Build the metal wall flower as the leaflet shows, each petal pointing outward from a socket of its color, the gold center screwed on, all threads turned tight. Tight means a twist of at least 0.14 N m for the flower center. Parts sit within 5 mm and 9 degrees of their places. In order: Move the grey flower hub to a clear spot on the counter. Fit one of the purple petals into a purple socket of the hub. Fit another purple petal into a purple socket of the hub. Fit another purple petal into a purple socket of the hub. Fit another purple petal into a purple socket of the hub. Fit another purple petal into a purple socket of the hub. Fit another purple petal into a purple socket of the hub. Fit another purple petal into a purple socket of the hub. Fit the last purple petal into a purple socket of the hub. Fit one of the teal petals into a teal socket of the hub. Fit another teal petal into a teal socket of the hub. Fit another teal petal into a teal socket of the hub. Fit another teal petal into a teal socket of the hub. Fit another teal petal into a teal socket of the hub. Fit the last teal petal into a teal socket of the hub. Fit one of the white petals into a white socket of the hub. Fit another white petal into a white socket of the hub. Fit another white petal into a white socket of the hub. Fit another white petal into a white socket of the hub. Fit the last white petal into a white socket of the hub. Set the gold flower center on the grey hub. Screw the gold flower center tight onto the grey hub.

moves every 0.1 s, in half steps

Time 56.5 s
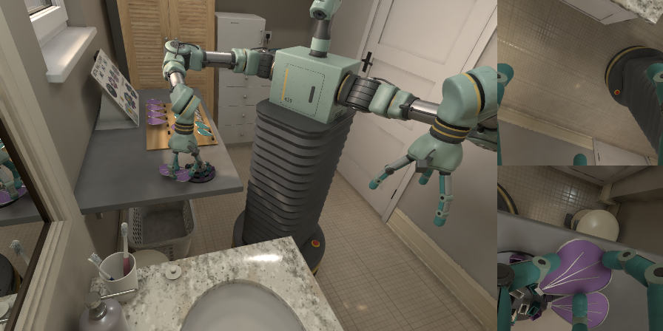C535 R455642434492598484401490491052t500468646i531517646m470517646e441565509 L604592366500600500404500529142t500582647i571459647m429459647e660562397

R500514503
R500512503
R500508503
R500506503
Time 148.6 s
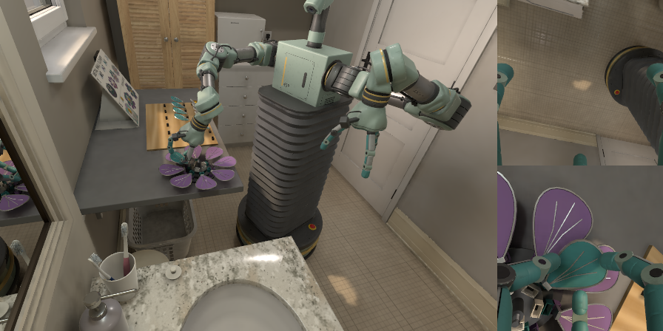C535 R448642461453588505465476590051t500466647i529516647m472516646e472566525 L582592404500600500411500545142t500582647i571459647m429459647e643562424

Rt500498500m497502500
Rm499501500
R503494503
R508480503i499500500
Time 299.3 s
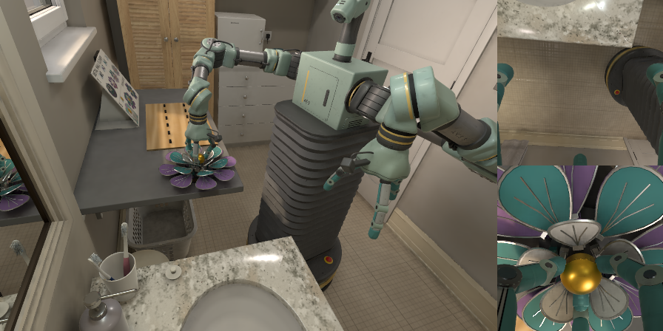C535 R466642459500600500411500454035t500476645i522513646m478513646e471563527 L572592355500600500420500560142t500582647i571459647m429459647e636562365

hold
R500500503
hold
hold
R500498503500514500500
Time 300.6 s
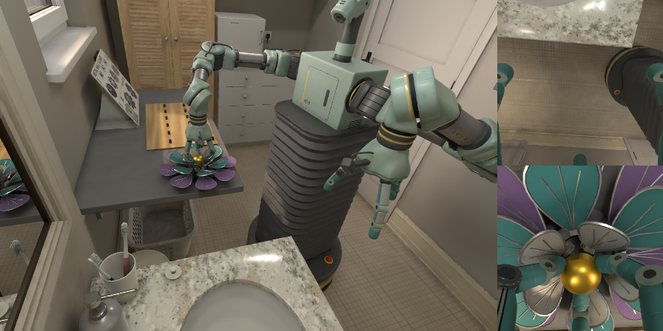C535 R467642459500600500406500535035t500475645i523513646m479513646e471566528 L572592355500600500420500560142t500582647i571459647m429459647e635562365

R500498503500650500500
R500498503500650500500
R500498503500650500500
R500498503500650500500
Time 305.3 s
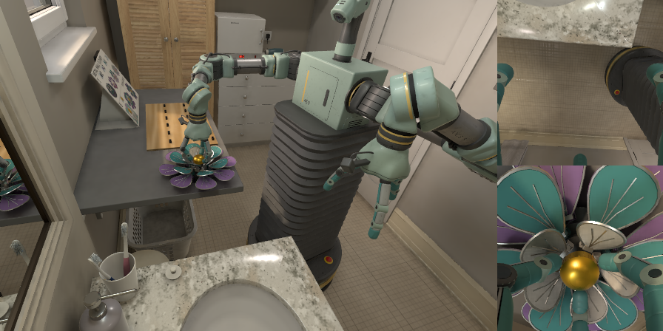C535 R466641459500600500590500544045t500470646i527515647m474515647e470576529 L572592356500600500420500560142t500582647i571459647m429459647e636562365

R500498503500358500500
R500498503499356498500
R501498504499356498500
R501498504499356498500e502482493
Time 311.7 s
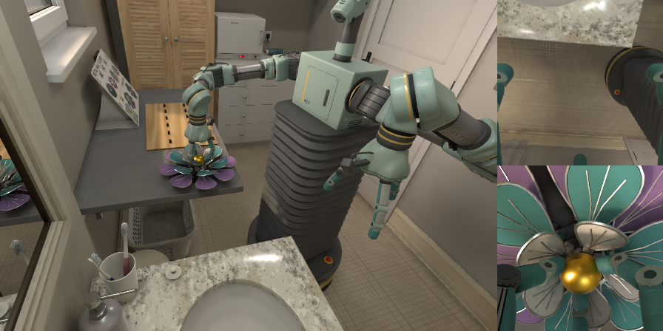C535 R466643459500600500553500415035t500475645i522513646m478513646e471587530 L572592355500600500420500560142t500582647i571459647m429459647e636562365

R501496504500586500500
R501496504500554500500
hold
hold
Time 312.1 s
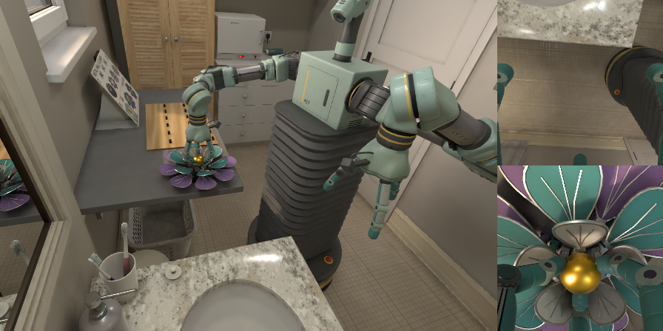C535 R466643459500600500526500403035t500475645i522513646m478513646e471589530 L572592355500600500420500560142t500582647i571459647m429459647e636562365

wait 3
Rt500514494i481489491m519489491
Rt500501500i499500500m501500500
Rt500499500i501501500m499501500
Rt500497500i502501500m498501500
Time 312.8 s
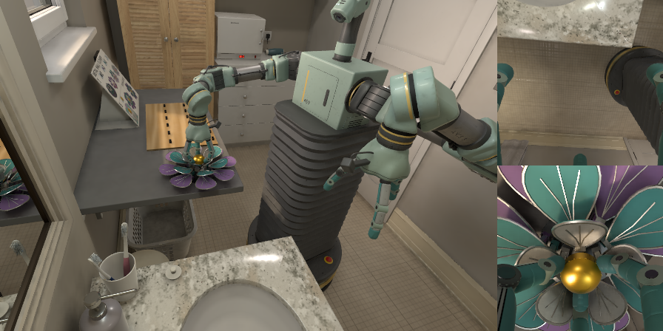C535 R466643459500600500525500403039t500474646i524515647m477514647e471589530 L572592356500600500420500560142t500582647i571459647m429459647e636562365

hold
hold
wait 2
R501496504500494500500m500500499
R501490504500484500500
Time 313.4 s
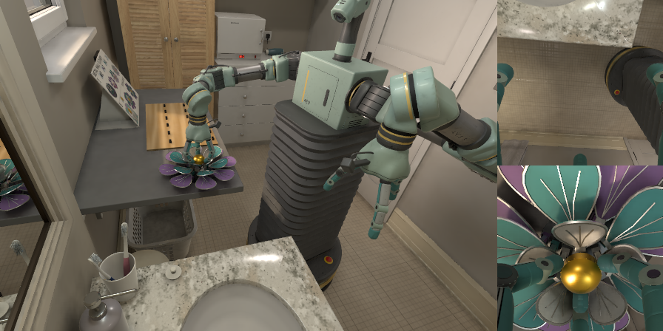C535 R466643459500600500525500403041t500472646i525515647m476515646e471589530 L572592355500600500420500560142t500582647i571459647m429459647e636562365

R501488504500468500500i501500499
R501488504500452500500
R501492504500428500500t500501500m501499500
R501496504500402500500
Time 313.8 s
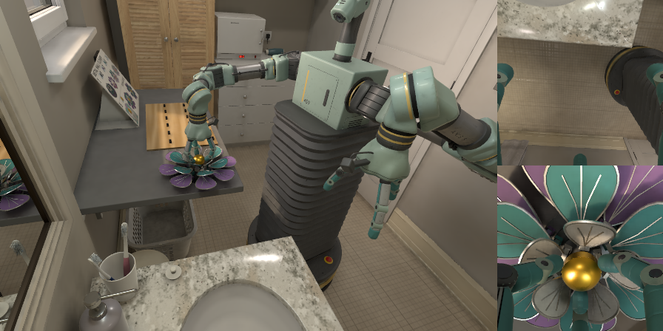C535 R466641460500600500546500411042t500472646i526515646m475515646e471587530 L572592355500600500420500560142t500582647i571459647m429459647e636562365

R500498503500378500500i500500501
R500496503500364500500e497474497
R500496503500356500500m502500499
R501496504499354498500i499500500
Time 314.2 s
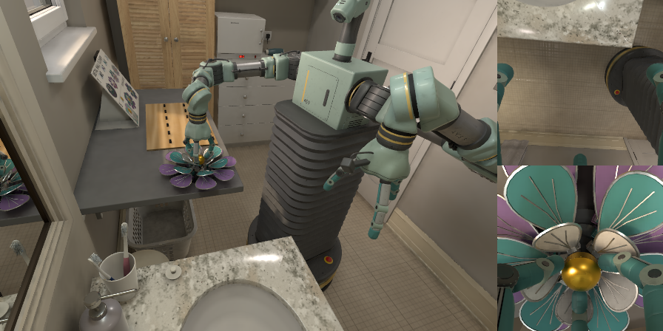C535 R466641460500600500591500459042t500472646i526515647m474514646e470582530 L572592355500600500420500560142t500582647i571459647m429459647e636562365

R503498503499352498500m503500500
R501498504499352498500m503500500
R501498504500352500500
R500498503500352500500
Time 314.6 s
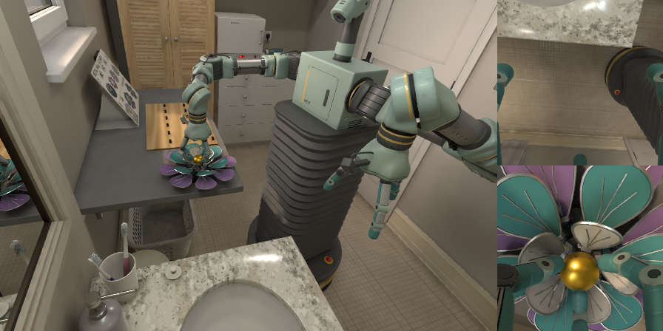C535 R466641460500600500593500537042t500472646i525515646m475514646e470577530 L572592355500600500420500560142t500582647i571459647m429459647e636562365

R500498503500354500500
R503498503500354500500
R501498504500352500500m503500499
R501498504500352500500
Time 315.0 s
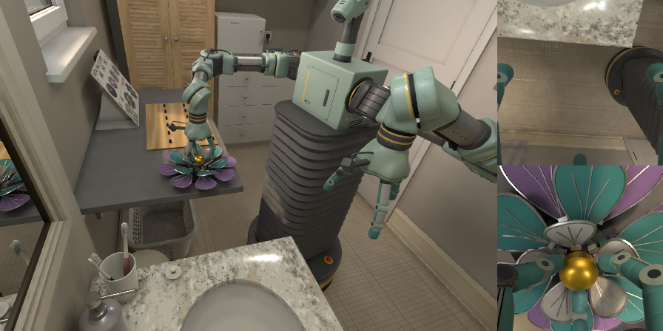C535 R466641460500600500540500592042t500472646i525515646m475514646e470572529 L572592355500600500420500560142t500582647i571459647m429459647e636562365

R501498504499352498500
R501498504499352498500
R501498504499352498500t500501499
R501498504500352500500
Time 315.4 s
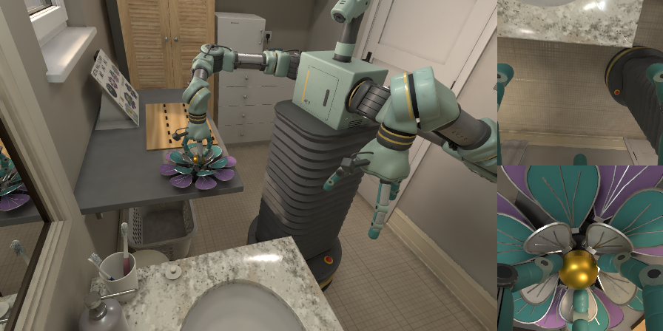C535 R466641460500600500463500593042t500471646i525515646m477514645e470568529 L572592355500600500420500560142t500582647i571459647m429459647e636562365

R501498504500352500500m499500500e502490490
R500498503500352500500
R501498504500356500500t500502500
R500498503500362500500t500502500
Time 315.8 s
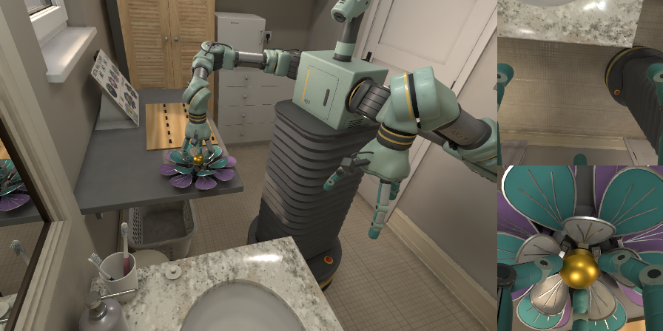C535 R466641460500600500408500539042t500471645i525515646m476514645e470566528 L572592355500600500420500560142t500582647i571459647m429459647e636562365

R500498503500380500500
R501498502500404500500t500503500
R501500502500428500500t500503499
R501504502500446500500
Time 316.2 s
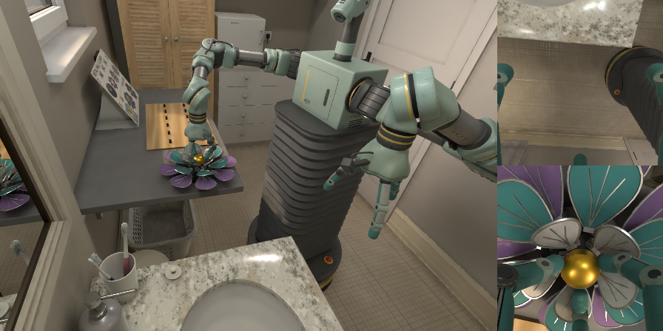C535 R466641460500600500401500483041t500472646i525516646m476514645e471563528 L572592355500600500420500560142t500582647i571459647m429459647e636562365

R501508504500462500500i500498499
hold
Rt500501500
hold
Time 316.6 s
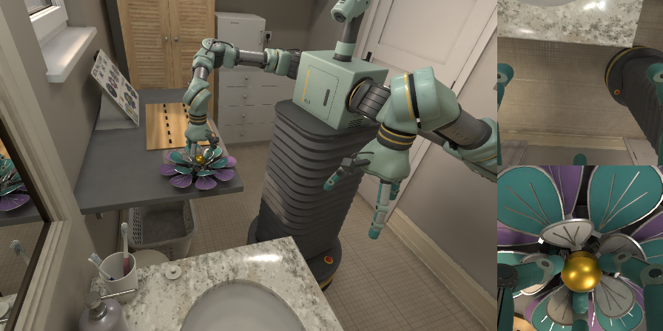C535 R466642460500600500406500467041t500473645i526515646m476514645e471563527 L572592355500600500420500560142t500582647i571459647m429459647e636562365

Rt500501500i499499500
hold
Rt500497501i501501501m502498501
hold
hold
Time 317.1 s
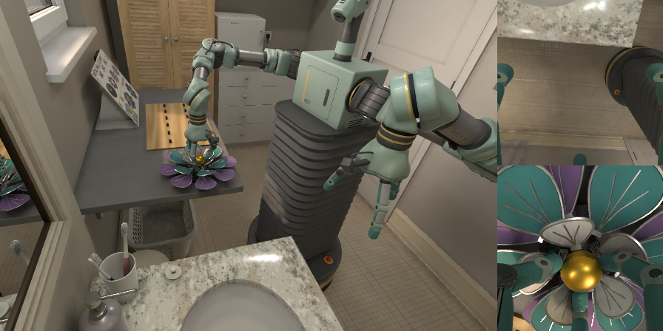C535 R466642460500600500406500467042t500470646i527515647m477513646e471563527 L572592356500600500420500560142t500582647i571459647m429459647e636562365

Ri501501500m504498500
R501498502m504498500
Ri499500500m501500500
Rt500510497i486492495m513493494
Rt500521491i473484486m526485484
Rt500528486i465480477m534480475
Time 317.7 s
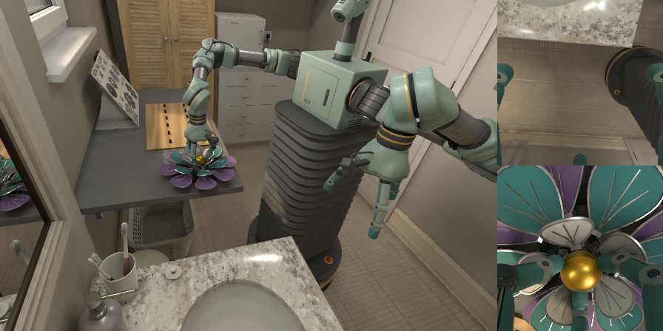C535 R466643460500600500406500467037t500473645i524514646m480511646e471564527 L572592355500600500420500560142t500582647i571459647m429459647e636562365

hold
Rm533482476
Ri467480478
hold
hold
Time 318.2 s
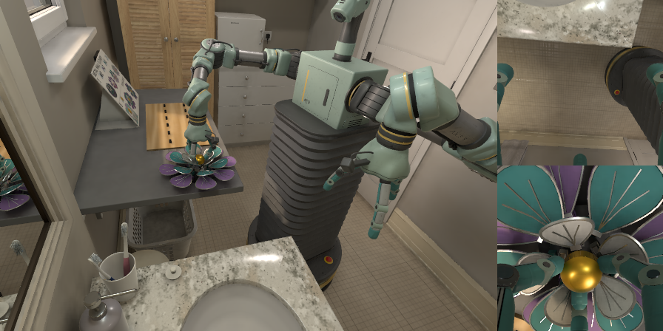C535 R466643460500600500406500467035t500474645i524514645m480510646e471564527 L572592356500600500420500560142t500582647i571459647m429459647e636562365

R501498502500514500500
R501498502500528500500
R501500502500546500500
R501498502500562500500
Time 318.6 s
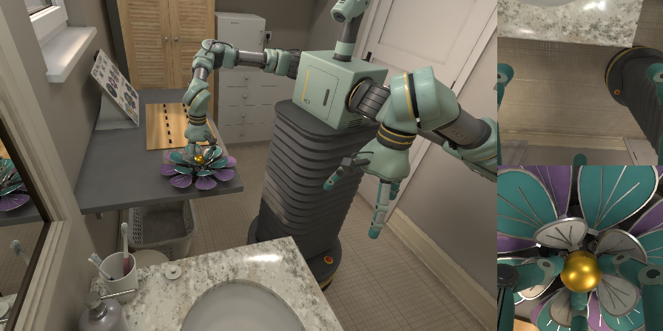C535 R466643460500600500402500481035t500474645i524514645m480510645e471564527 L572592356500600500420500560142t500582647i571459647m429459647e636562365

R501498502500588500500
R501498502498614501500m534483476
R501498502498634501500
R500498500498644501500
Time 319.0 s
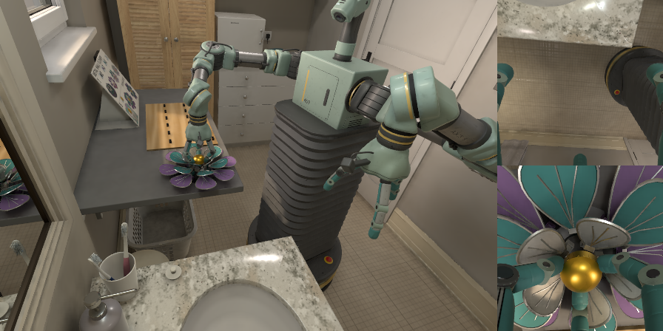C535 R466643460500600500408500538035t500473645i524514645m480511645e471566528 L572592356500600500420500560142t500582647i571459647m429459647e636562365

R498498501498650501500
R498498501500652500500
R497498503500652500500
R496498501500652500500
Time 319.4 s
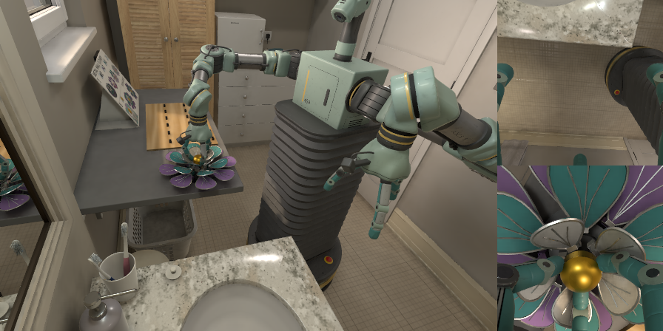C535 R467643460501600500463500593035t500474645i524513645m481512645e470569529 L572592355500600500420500560142t500582647i571459647m429459647e636562365

R494498502501652502500
R494498502501652502500e500532500
R494498505500652503500
R497498505500652503500
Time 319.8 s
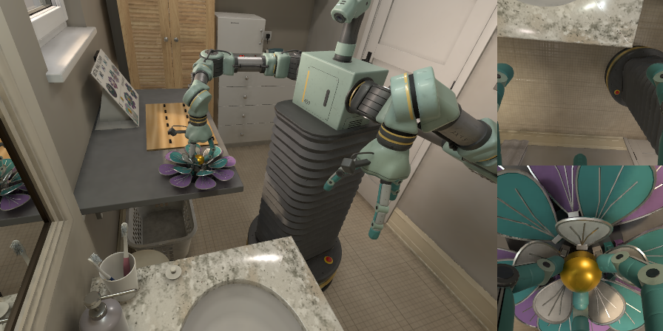C535 R467643459501600500540500591035t500474645i524513645m481512645e470573529 L572592355500600500420500560142t500582647i571459647m429459647e635562365

R495498507501652502500
R495498507501654502500i466483478m532481476
R497498508500654500500
R498498507500654500500
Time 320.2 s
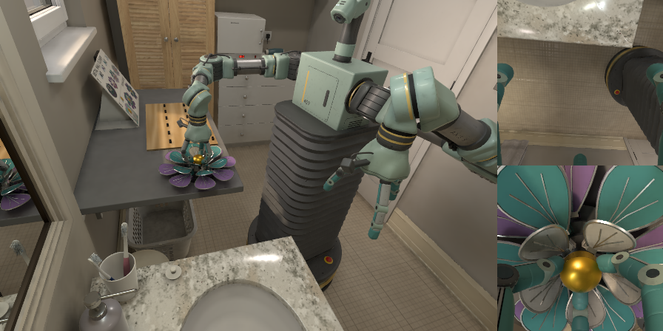C535 R466643459500600500594500534035t500474645i524513645m480511646e470578530 L572592355500600500420500560142t500582647i571459647m429459647e635562365

R499498508501652502500
R501498507503652500500
R501498507503652500500e506540495
R502498506500652500500
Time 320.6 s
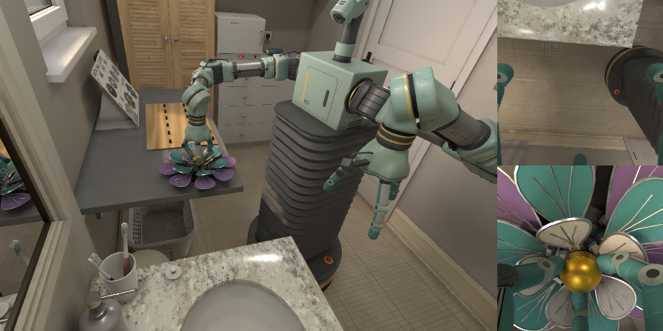C535 R466643459500600500590500456035t500474645i524513645m480511646e470582530 L572592355500600500420500560142t500582647i571459647m429459647e635562365

R502496506500646500500
R504498507500636500500
R505498506502612499500
R505496506502586499500
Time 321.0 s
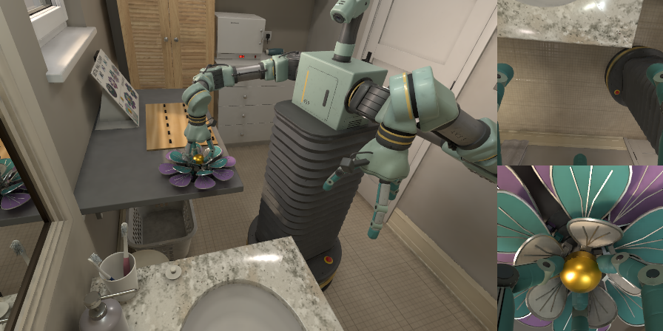C535 R465643460499600500542500409035t500474645i524513645m480511646e471588530 L572592355500600500420500560142t500582647i571459647m429459647e636562365

R507496505502552499500
R507496505502528499500
hold
hold
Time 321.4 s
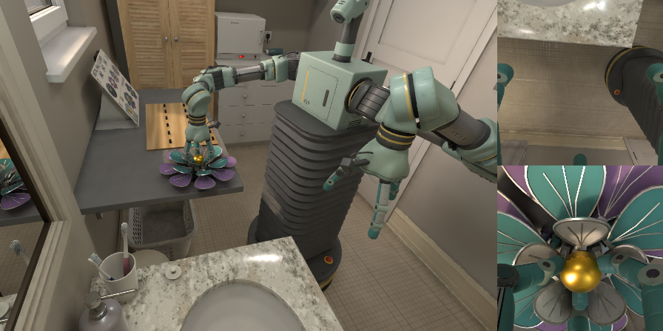C535 R466643460500600500526500403035t500474645i524513645m480511646e471590530 L572592355500600500420500560142t500582647i571459647m429459647e636562365

hold
hold
Rt500513495i481491492m518490491
Rt500501500i499500500m501500500
Rt500499500i501501500m499501500
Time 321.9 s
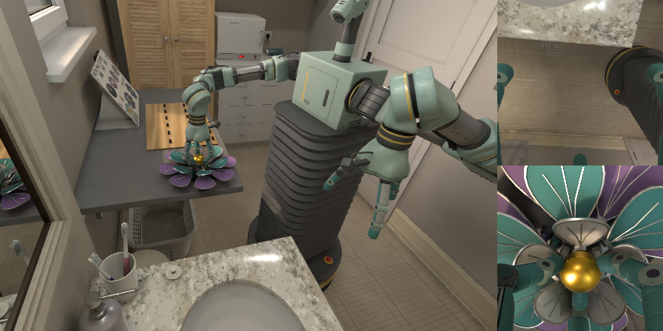C535 R466643460500600500525500403038t500472645i524514646m478512646e471590530 L572592356500600500420500560142t500582647i571459647m429459647e636562365

Rt500498500i502501500m499501500
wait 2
R501496504500494500500
R501490507500484500500i502501500m502500499
R501488507500468500500t500500499
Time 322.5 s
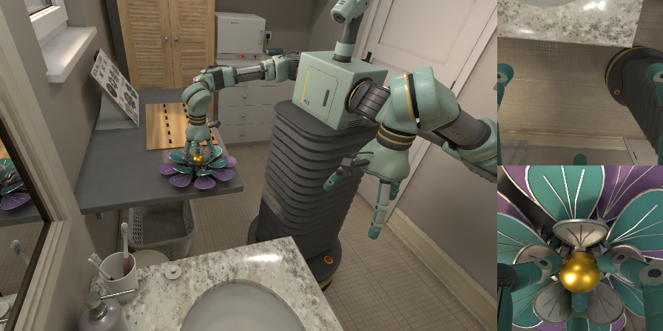C535 R466643460500600500528500404041t500471645i525515646m476513646e471589530 L572592355500600500420500560142t500582647i571459647m429459647e636562365

R501488507500452500500m503499499
R500492506500428500500t500502500i499499500
R501494504500400500500m505499498
R501496504499378498500m505499498
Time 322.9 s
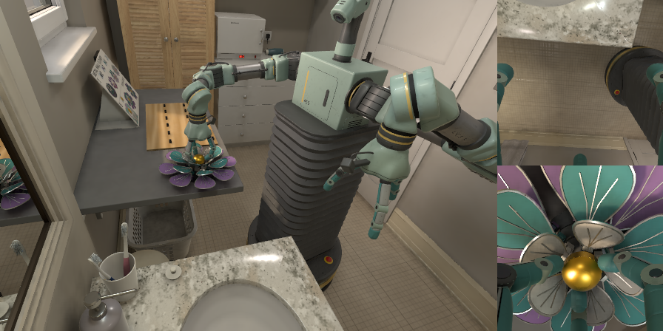C535 R466642460500600501558500418041t500472645i526515646m475513646e471586530 L572592355500600500420500560142t500582647i571459647m429459647e636562365

R501496504499362498500m506499498
R502498506499356498500
R502498506500354500500m507499498
R502498506500352500500
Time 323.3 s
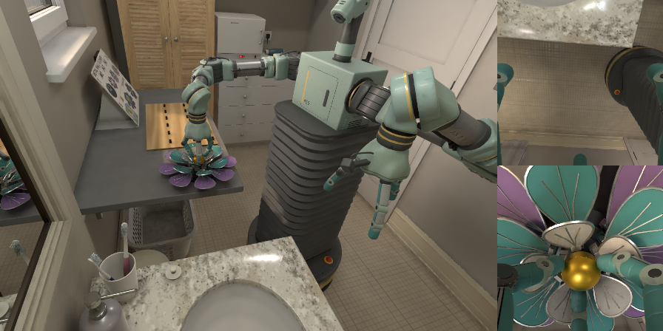C535 R466641460500600500598500479040t500473645i525514646m475513646e470580531 L572592355500600500420500560142t500582647i571459647m429459647e636562365

R501498504500352500500m508499498
R501498504500352500500
R500498506500352500500m508499498e500478494
R500498506500352500500m508499498
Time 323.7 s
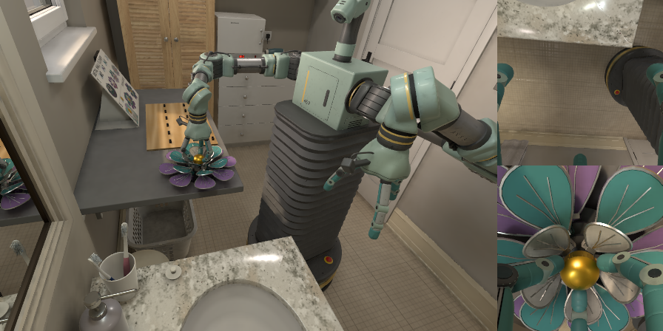C535 R466641460500600500584500555040t500472645i525514646m477513646e470575530 L572592355500600500420500560142t500582647i571459647m429459647e636562365

R500500506500350500500m508499498
R500498506500350500500
R498500504500350500500m508499498
R497500505500352500500t500501499
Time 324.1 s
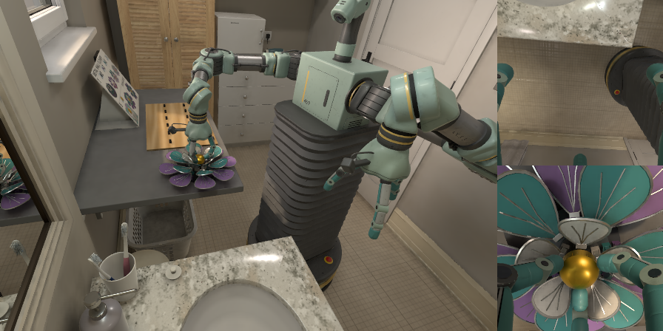C535 R466641460500600500519500598039t500472645i525514646m478513646e470571530 L572592355500600500420500560142t500582647i571459647m429459647e635562365

R497500505500352500500
R497498505500352500500
R497498503500352500500m506499498
R497498503500352500500
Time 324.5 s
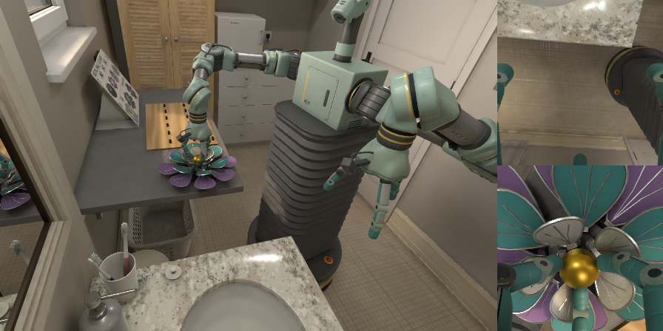C535 R466641461500600500444500583039t500471645i525514646m480513646e470567529 L572592356500600500420500560142t500582647i571459647m429459647e635562365

R498498501499352498500t500502499m505499498
R498498501499354498500m504499498
R500498503499362498500t500503500
R501498502500380500500m503499499
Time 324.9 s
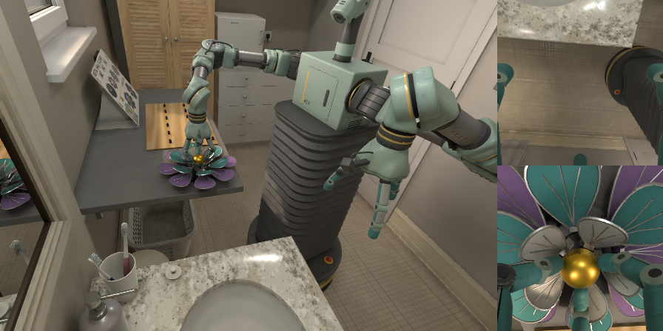C535 R466641461500600500402500519038t500472645i526514646m480513645e471564529 L572592356500600500420500560142t500582647i571459647m429459647e635562365

R501498502500404500500
R501502502500428500500i499500499
R501506502500446500500m502498499
R503508503500462500500
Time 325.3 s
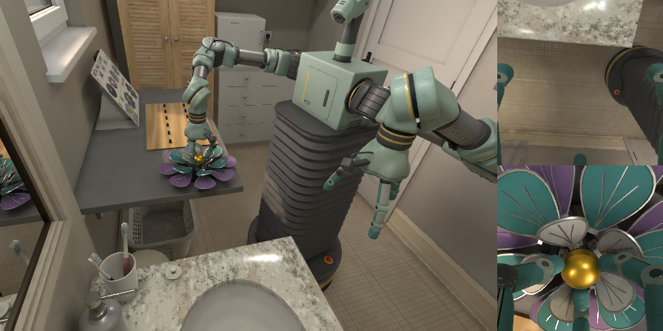C535 R466641460500600500403500474038t500473645i526515645m480513645e471562528 L572592356500600500420500560142t500582647i571459647m429459647e635562365

R503508503500476500500
Ri499498500m502498500
hold
Rt500501499m502498500
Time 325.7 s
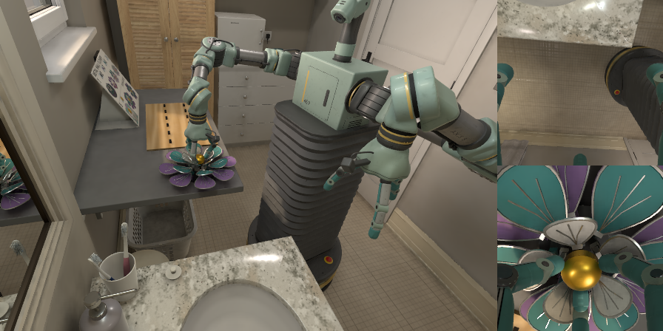C535 R466642460500600501407500464039t500473645i526515645m478513646e471562528 L572592356500600500420500560142t500582647i571459647m429459647e635562365

hold
Rt500508498i489493496m512493495
Rt500519493i476487488m524486486
Rt500527487i467481479m533480476
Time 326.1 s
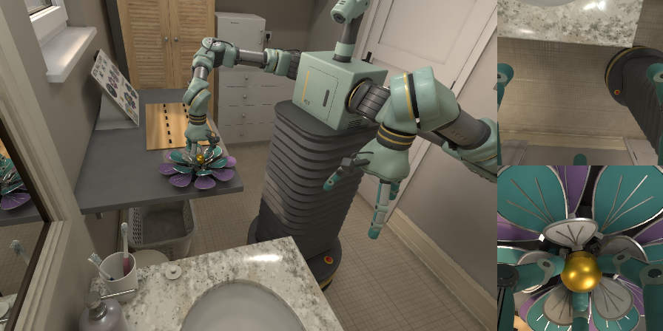C535 R466643460500600501407500464036t500474645i524514645m480512645e471563528 L572592355500600500420500560142t500582647i571459647m429459647e635562365

Rm533481477
Rt500525488i468482480
Rm532481478
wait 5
R500500503
hold
hold
Rt500519492i474486487m525484485
Rt500507498i491495497m509494497
Rt500499500i501500500m499500500
Rt500498500i502501500m499501500
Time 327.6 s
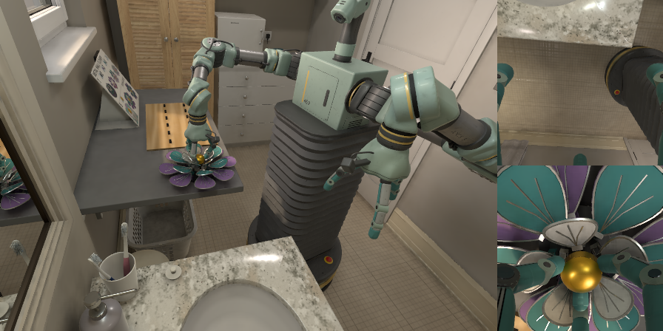C535 R466643460500600500407500464038t500474645i525514645m479513646e471563528 L572592356500600500420500560142t500582647i571459647m429459647e635562365

Rm499501500
hold
R501500502500504500500
R501500502500516500500
R501500502500530500500i501501500m500500499
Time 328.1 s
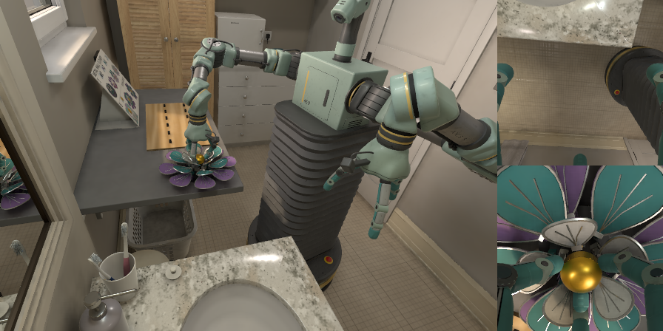C535 R466643460500600500406500466040t500472645i526514645m478514646e471563528 L572592356500600500420500560142t500582647i571459647m429459647e635562365

R501500502500544500500
R500500503500548500500t500500499
R500500503500538500500i501503500
hold
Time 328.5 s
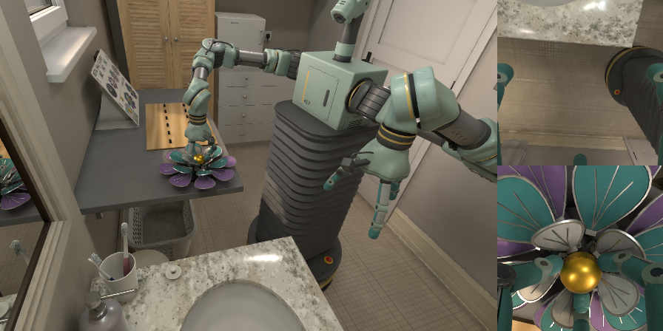C535 R466643460500600500401500487041t500471645i526514645m478515645e471564528 L572592355500600500420500560142t500582647i571459647m429459647e635562365

Ri500503501
Rm499498500
Ri501502501
Rt500495502i500500502m495499502
Ri499498501m495500502
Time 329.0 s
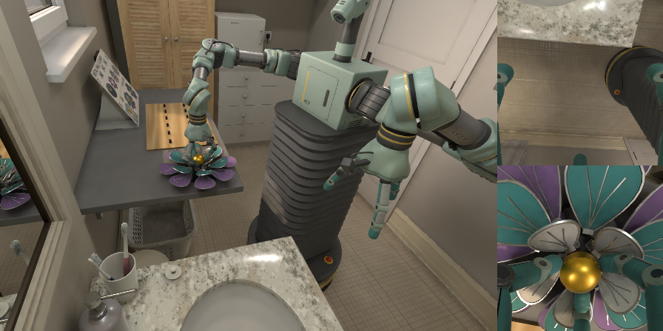C535 R466643460500600500400500491042t500470645i526516646m478515645e471564528 L572592355500600500420500560142t500582647i571459647m429459647e635562365

Ri498498501
Ri497497501
Ri497497500
Rt500504499i495496498m504496499
Rt500516495i481488490m518488491
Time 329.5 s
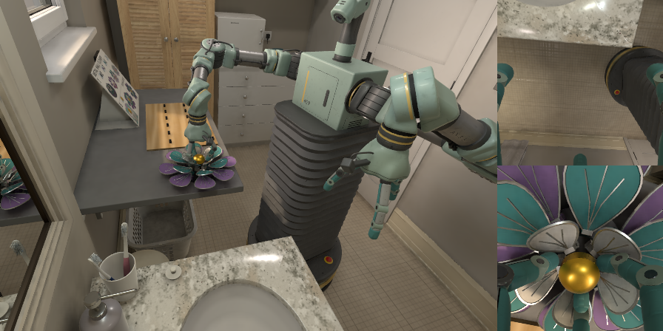C535 R466643460500600500400500491043t500467646i524514647m477515646e471564528 L572592355500600500420500560142t500582647i571459647m429459647e635562365

Rt500526489i469482480m530481481
Rt500526488i466480476m532480478
hold
Rm530481479
hold
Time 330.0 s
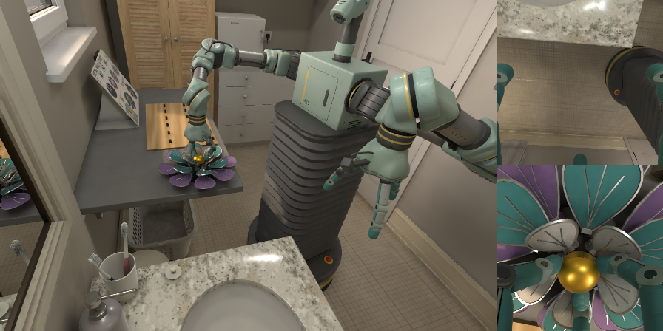C535 R466643460500600500400500492035t500472645i522513646m481513645e471564528 L572592355500600500420500560142t500582647i571459647m429459647e636562365

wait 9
Rt500524489i468481479m528482481
Rt500512496i483490492m515491493
Rt500499500i500500501m500500501
Rt500498500i501501500m499501500
Rt500498500i501501500m499501500
